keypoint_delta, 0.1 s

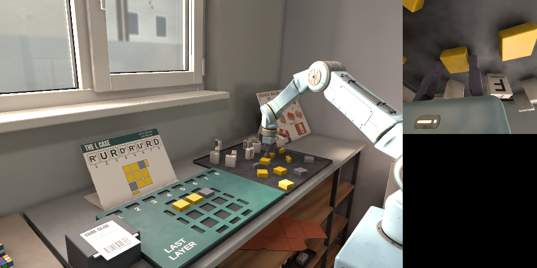R 306 419 1206, 0 100 0, -56 0 -83, 48. Camera 445, 0 26 96, 100 -1 0

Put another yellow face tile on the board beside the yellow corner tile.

R500500500478499467522499533
